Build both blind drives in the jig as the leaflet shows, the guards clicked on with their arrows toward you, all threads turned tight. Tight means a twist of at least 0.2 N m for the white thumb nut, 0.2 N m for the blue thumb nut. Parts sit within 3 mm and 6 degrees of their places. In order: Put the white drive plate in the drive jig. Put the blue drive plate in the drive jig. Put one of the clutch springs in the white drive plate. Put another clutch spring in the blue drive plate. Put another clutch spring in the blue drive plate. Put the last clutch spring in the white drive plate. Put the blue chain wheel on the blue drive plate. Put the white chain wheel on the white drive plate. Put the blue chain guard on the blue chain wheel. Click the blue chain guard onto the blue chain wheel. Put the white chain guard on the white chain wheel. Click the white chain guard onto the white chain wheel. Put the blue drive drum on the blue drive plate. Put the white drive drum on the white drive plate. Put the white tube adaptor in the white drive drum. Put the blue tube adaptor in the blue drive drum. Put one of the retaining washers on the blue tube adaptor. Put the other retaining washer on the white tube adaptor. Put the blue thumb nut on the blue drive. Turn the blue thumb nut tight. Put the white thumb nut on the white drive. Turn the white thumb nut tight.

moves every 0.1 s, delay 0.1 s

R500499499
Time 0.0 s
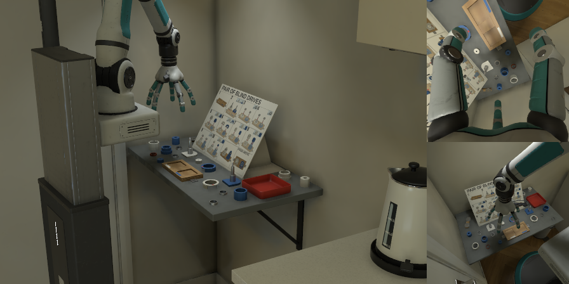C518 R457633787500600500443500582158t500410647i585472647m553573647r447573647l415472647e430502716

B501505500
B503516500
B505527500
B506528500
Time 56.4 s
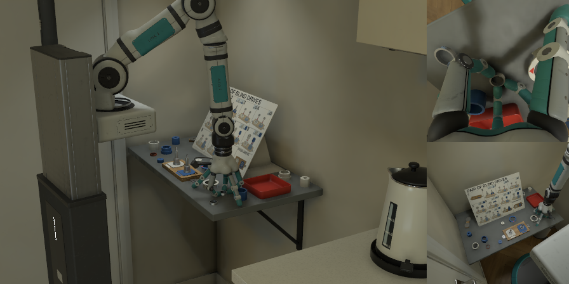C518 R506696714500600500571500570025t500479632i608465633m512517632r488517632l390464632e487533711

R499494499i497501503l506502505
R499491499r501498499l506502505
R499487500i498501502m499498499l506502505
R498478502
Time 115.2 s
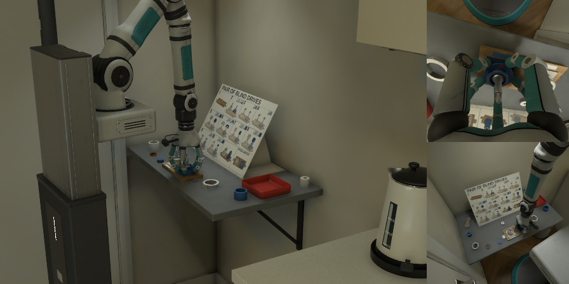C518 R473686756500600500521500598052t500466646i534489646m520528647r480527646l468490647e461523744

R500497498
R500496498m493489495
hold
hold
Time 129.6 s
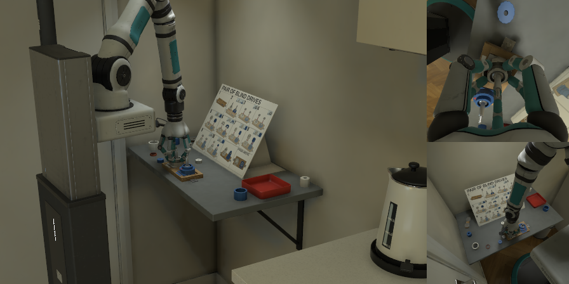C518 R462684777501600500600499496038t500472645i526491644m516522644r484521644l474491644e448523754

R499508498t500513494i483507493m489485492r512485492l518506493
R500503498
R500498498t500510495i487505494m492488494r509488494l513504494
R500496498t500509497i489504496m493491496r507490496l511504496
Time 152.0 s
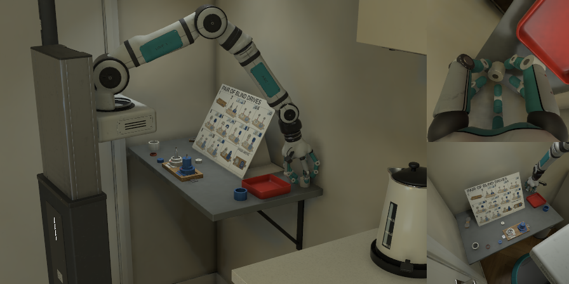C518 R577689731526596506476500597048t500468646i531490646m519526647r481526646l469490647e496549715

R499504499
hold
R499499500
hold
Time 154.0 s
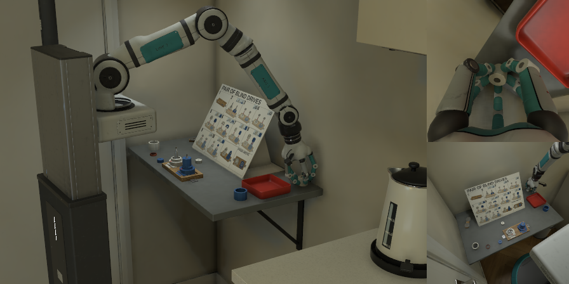C518 R577686731527596507477500597028t500478646i522492646m513518646r488518646l480493646e495548715

R473465501500503500500i484507491
R455471501500506501500
R442484502500508502500
R436492502501509502500
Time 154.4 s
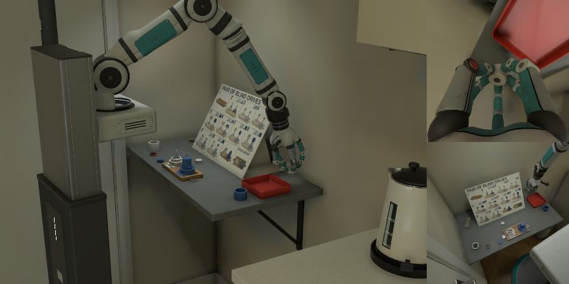C518 R556675732526596504486499599028t500478646i522492646m513518646r488518646l480493646e485532716

R437493502501509501500
R441494501500508501500
R446494502500507502500
R450495504500508502500
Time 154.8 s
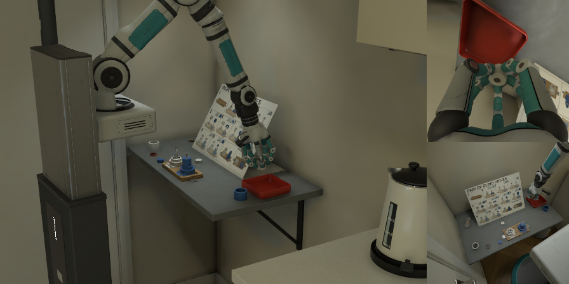C518 R532672733525597502497499600028t500478646i522492646m513518646r488518646l480493646e474521718

R455495506500508501500
R457495508500508501500
R456495512500509501500
R453494519500511501500
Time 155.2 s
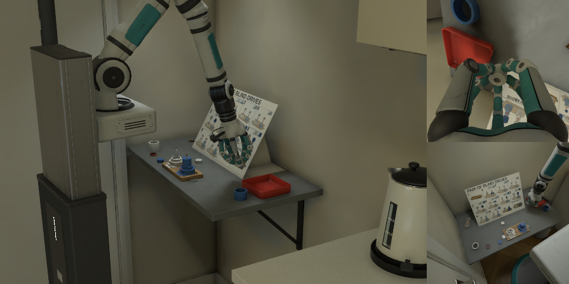C518 R516670737524597499508499600028t500478646i522492646m513518646r488518646l480493646e465515722

R451492525501513501500
R450491532501515502500t500511494m489485490r509485491l516508491
R450490536500516502500
R450490539500516501500
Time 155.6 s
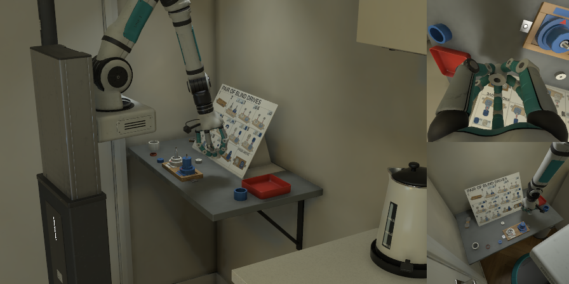C518 R495666750522597494528499596028t500478646i522492646m513518646r488518646l479493646e452511730

R450489540501516501500
R450489540501516501500
R452490539500516501500
R455492536500516501500
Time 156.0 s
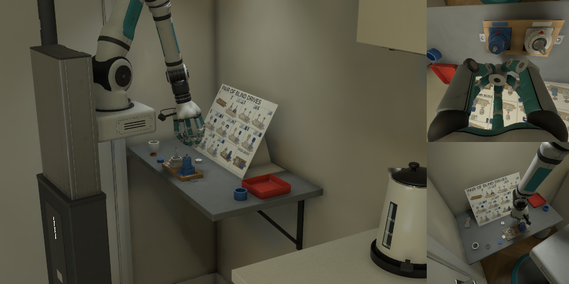C518 R474662767521597489550499587028t500478646i522492646m513518646r488518646l479493646e438509737

R461495531500513501500
R474500520500509501500
R487504511501505501500
R495504504
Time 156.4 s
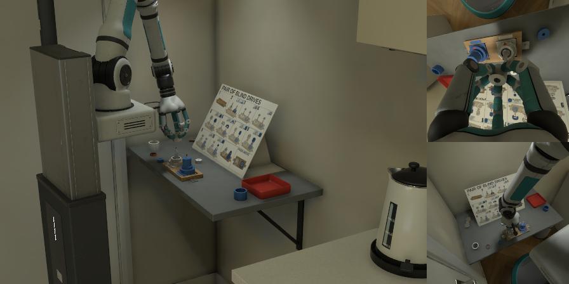C518 R462662777519597486561500579028t500478646i522492646m513518646r488518646l479493646e433510742

R498501502501501501500
Ri483508490m490484490
hold
hold
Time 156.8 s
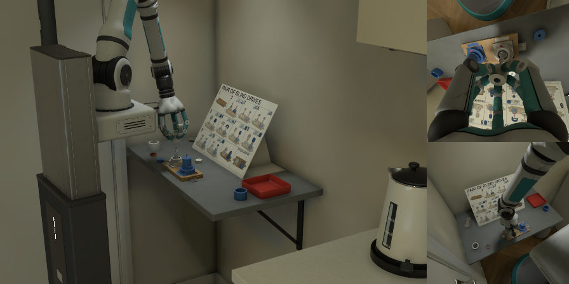C518 R461662778518597486562500578028t500478646i522493646m513518646r488518646l479493646e433510742

hold
hold
hold
hold
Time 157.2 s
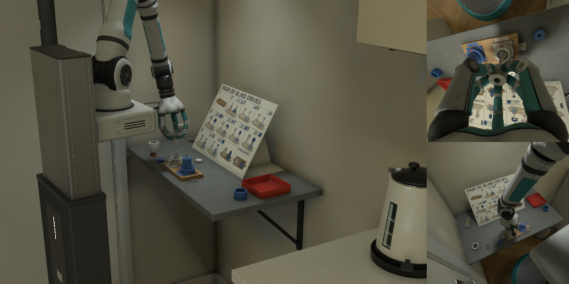C518 R461662778518597486562500579028t500478646i522493646m513518646r488518646l479493646e433510742

hold
hold
R500500498
hold
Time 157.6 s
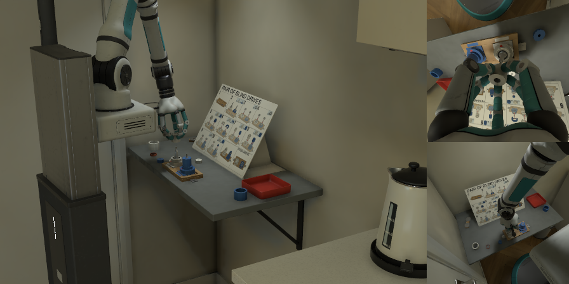C518 R461662778518597486562500579028t500478646i522493646m513518646r488518646l479493646e433510742

R500499498
hold
hold
R500509498
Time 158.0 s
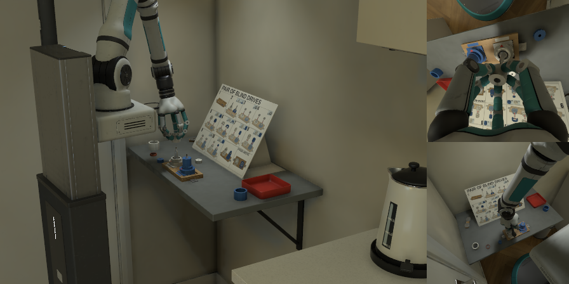C518 R461662777518597486562500579028t500478646i522493646m513518646r488518646l479493646e433510742

R500517498
R501519498
R500516498
R500512498
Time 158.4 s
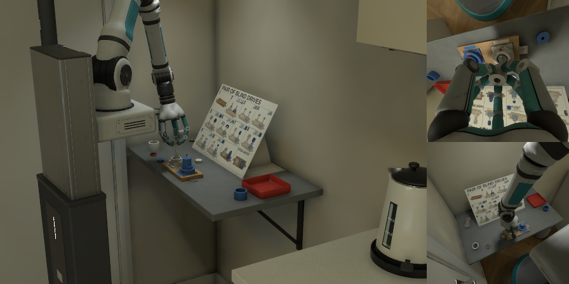C518 R462670777518597486562500578028t500478646i522493646m513518646r488518646l479493646e436515749

R500510499
R500511499
R500513499
R499514499
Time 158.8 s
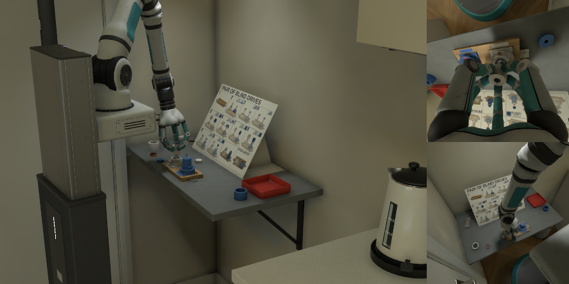C518 R462676777518597486562500578028t500478646i522493646m513518646r488518646l479493646e438518753

R499512499
R499506498
R500501498
hold
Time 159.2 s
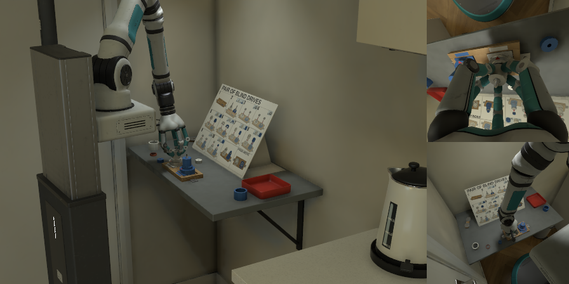C518 R462679777518597486562500579028t500478646i522493646m513518646r488518646l479493646e439521756

hold
Rt500508496i487506493m492488493r506488494l512506494
Rt500503499i495502498m497496498r502496498l504502498
Rt500499500i501500500m501500500r500501500l499500500
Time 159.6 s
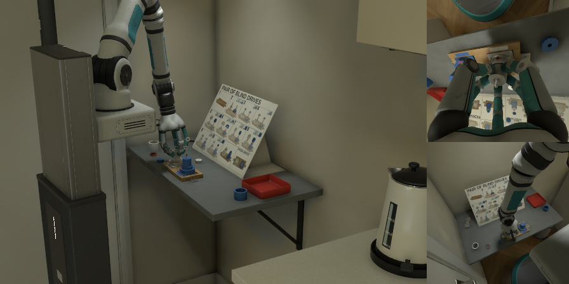C518 R462679777518597486562500579028t500478646i522493646m513518646r487518646l479493647e439521756

Rm501500500
Rt500499500i501500500m501500500r500500499
Rm500500499r499500500l499500500
Rt500497500i502499500m501502500r498502500l497499500
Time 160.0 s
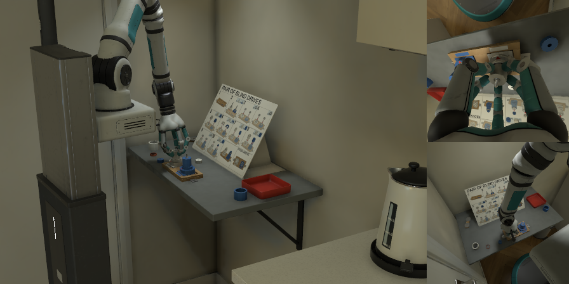C518 R462678777518597486562500579032t500476646i524492646m515520647r487520646l477493647e439521755

Rt500492500i507498500m504506500r495506500l492497500
Rt500488500i511497500m507509500r493509500l489497500
Rt500488500i511496500m507510500r493510500l489496500
Rt500493500i507498500m505507500r495507500
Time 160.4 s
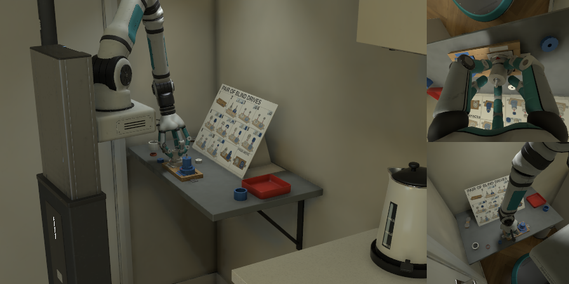C518 R462679777518597486562500579052t500465646i533489646m520527647r481527646l468490647e439521756

hold
hold
R500494499l499500500
R499487499
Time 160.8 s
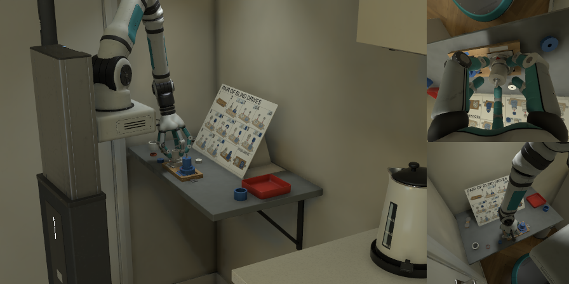C518 R462678777518597486562500579060t500462646i536488646m523531647r478531646l464488647e439520755

R498472501
R496462508500499501500
R487472526501497503500
R479490543502496505500
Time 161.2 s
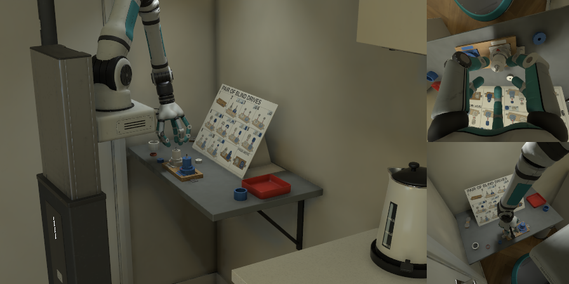C518 R459666782516598488560500580060t500462646i536488646m523531647r478531646l464488647e434513747

R475504552503495505500
R475511553503495505500
R475514552503495505500
R474514552504495506500
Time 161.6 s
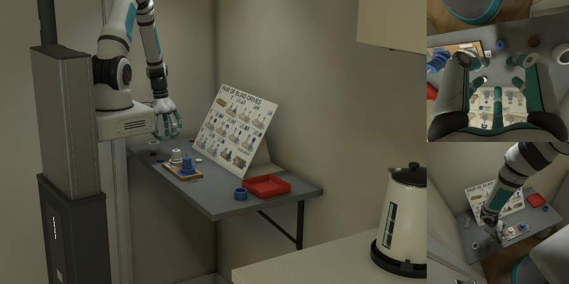C518 R447670808509599493554501584060t500462646i536488646m523531647r478531646l464488647e430520758

R474513552504495506500
R475514552504495505500
R477515548504495504500
R480514540504496504500
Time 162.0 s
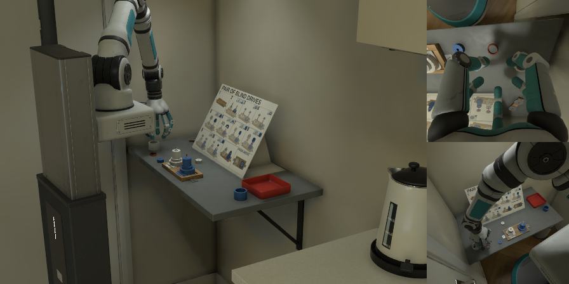C518 R436677830503600497547501588060t500462646i536488646m523531647r478531646l464488647e427531769

R487512526503497503500
R494509513502498502500
R498506504
R499502501
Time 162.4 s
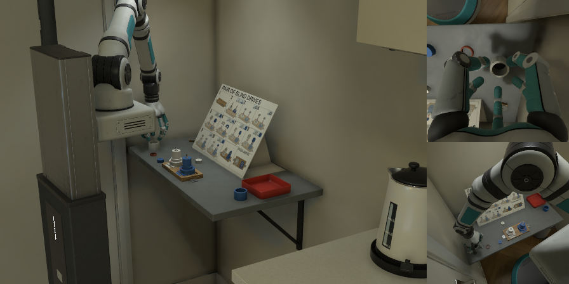C518 R434680836500600499545501589060t500462646i536488646m523531647r478531646l464488647e426537774

hold
hold
hold
R500499499
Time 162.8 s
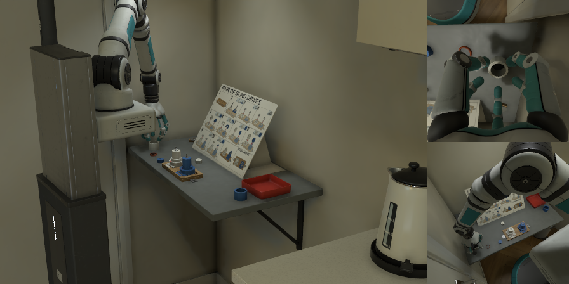C518 R433681836500600500545500589060t500462646i536488646m523531647r478531646l464488647e426537774

hold
hold
R500506499
R500513499
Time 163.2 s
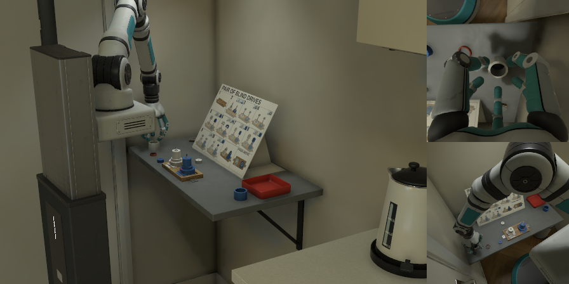C518 R433683836500600500545500589060t500462646i536488646m523531647r478531646l464488647e426538774

R500518499
R500519499
R500516499
R500510498
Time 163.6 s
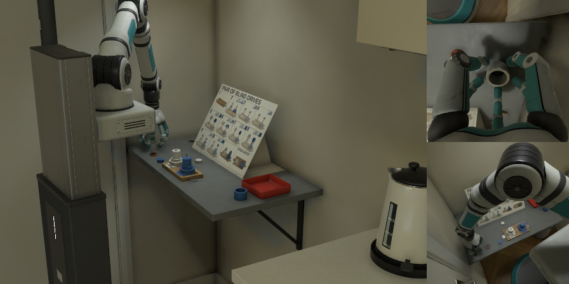C518 R434690836500600499545500589060t500462646i536488646m523531647r478531646l464488647e426544778

R500504498
hold
hold
hold
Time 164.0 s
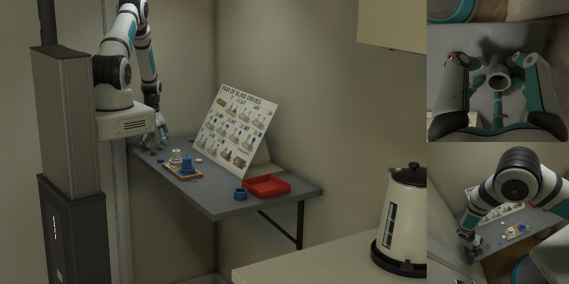C518 R434691836500600500545500589060t500462646i536488646m523531647r478531646l464488647e426545778

Rt500502500i497501500m498497500r501498500l504501500
Rt500504500i496501500m497496500r502496500l505502500
Ri496501500m497496500l505502500
Rt500504500i496501500m497496500r502496500l505502500
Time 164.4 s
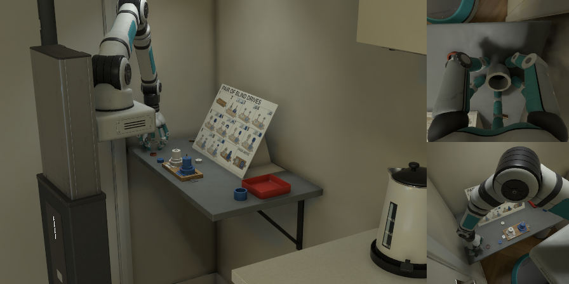C518 R434691836500600500545500589053t500466646i533489646m520528647r479528646l468490647e426545778

Rt500504500i496501500m497496500r503497500l505502500
Ri496501501m497496500r503497501l505502500
Rt500504501i496501501m497496500r503497501l505502500
Rt500504501i495502500m497496500r503496500l506502500
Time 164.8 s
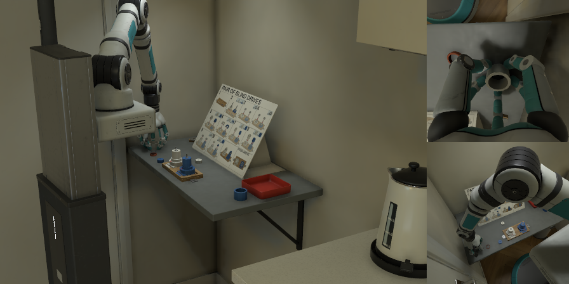C518 R434691836500600500545500589044t500470647i529491647m518524647r482525647l472491647e426545778

Rt500504500i494502499m500500499r503495499l501500499
Rt500501500i497501499m498497499r502497499l504501499
Rt500506497i490503496m493491495r506492496l510503495
Rt500511495i484505492m489485492r510486492l517506492
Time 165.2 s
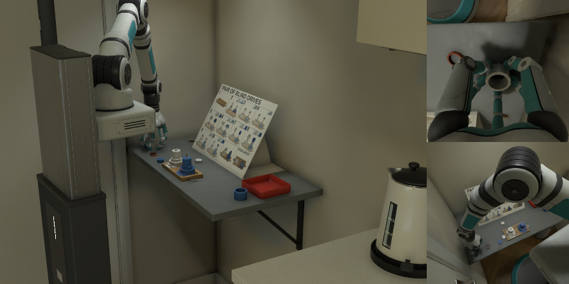C518 R434691836500600500545500589041t500472647i527491647m517523647r483523647l473491647e426545778

Rt500514493i480506490m487483490r512483490l521507489
Rt500513494m488484491r511484491l520507490
R501496496
R504492491
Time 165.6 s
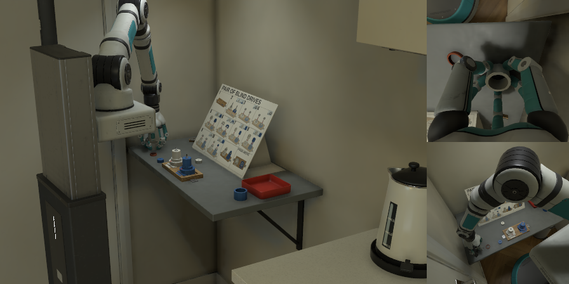C518 R434691836500600500545500589040t500473646i527491647m517523646r484523646l474492647e427544778

R509486480
R516480465
R522476453
R525474448
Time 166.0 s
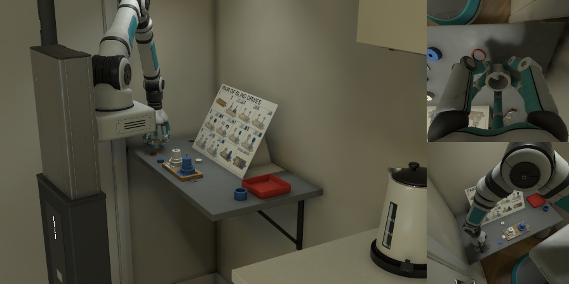C518 R441682820500600500545500589040t500473646i527491647m517523646r484523646l474492647e430533770

R525473446
R525473446
R525474446
R525474446
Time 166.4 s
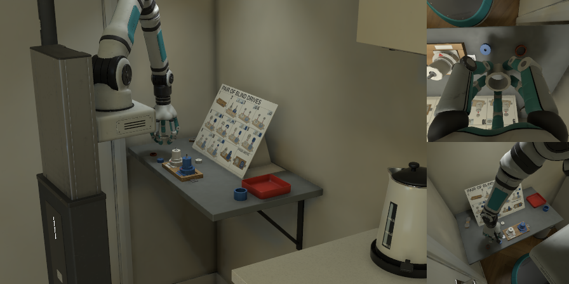C518 R451672800500600500545500589040t500473646i527491647m517523646r484523646l474492647e436519755

R524475448
R523478451
R518485461
R511495475
